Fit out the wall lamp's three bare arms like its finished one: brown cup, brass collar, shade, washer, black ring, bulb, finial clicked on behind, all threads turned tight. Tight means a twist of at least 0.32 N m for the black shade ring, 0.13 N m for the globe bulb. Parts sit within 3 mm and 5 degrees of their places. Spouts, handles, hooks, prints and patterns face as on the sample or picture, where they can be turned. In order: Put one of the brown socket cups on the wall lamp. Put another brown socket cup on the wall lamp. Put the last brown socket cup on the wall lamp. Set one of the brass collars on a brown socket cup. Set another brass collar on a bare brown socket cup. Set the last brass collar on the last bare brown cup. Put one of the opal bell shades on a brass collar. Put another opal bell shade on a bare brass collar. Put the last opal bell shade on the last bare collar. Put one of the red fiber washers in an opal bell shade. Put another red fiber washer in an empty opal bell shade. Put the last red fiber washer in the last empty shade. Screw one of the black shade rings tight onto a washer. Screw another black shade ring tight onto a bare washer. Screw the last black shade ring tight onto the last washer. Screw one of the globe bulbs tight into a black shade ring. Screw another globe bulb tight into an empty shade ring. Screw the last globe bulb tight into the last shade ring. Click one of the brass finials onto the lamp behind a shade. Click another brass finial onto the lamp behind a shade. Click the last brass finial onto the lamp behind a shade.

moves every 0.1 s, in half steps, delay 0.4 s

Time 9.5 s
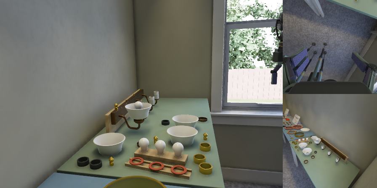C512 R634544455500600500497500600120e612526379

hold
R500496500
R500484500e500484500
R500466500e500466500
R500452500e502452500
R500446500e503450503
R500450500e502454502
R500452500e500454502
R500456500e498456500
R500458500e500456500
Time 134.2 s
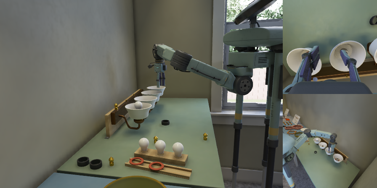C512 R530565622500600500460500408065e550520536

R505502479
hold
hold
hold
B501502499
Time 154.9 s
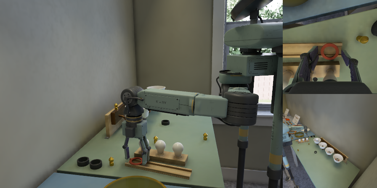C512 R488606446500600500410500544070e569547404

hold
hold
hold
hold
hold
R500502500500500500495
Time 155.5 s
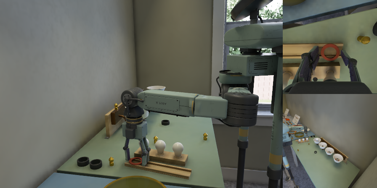C512 R488606446500600500410500544063e569548404

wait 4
R500488500
R500468500
R499436504
R500410510
R503394523
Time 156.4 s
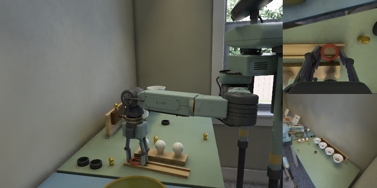C512 R488606446500600500410500544056e569548404

R505392534
R505392550
R506400565
R508416584
R511432597
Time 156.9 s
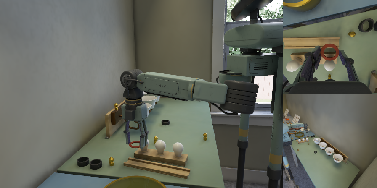C512 R489586449500600500410500544055e568539406

R511452607
R512466611
R513480618
R513490618
R513494620
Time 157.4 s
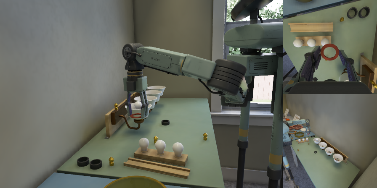C512 R491564468500600499410500544055e561525413

R513494620502500500500
R512494621e433500563
R513494620e432506569
R513496620
R513494618e443500584
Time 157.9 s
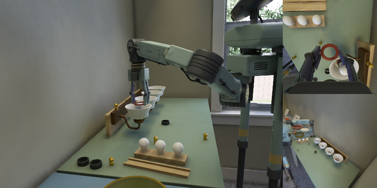C512 R494560498500600499410501544055e548518426

R514494622e439510591
R513498620e446508595
R513504620
R513510618
R513522618
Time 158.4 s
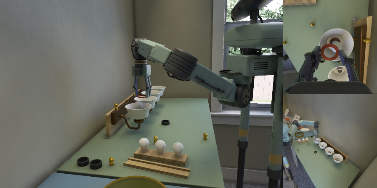C512 R498558529500600500410500544055e532516445

R511538609
R510558592
R506570565
R502562537
R501542515
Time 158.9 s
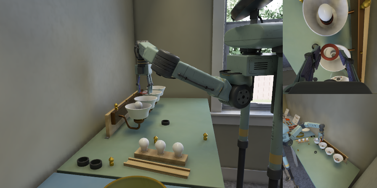C512 R501561559500600499410500544055e522517470

R500522502
R500510500
hold
hold
hold
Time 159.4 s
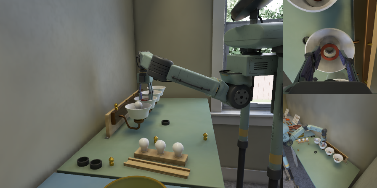C512 R502575571500600500410500544055e517522483

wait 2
R500510500
R500522498
R500532498
R498532500
R500532500
R502532500
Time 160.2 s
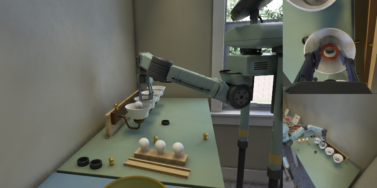C512 R502576571500600500410500544055e517523482

R500522500
hold
hold
hold
R500500500500500500510
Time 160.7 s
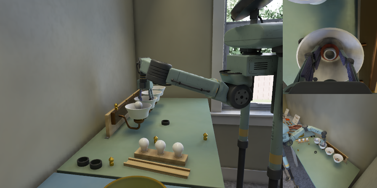C512 R502585571500600500410500544055e516527482

R500500500500500500506
hold
hold
hold
hold
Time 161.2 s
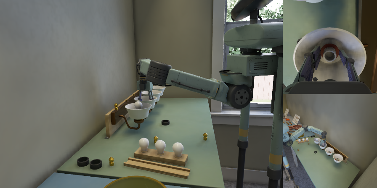C512 R502586571500600500410500544060e515527482

R500486500
R500468500
R500438500
R499418496500498500500
R489408475500490500500
R479422448500480500497
R466446421500470500500e513486441
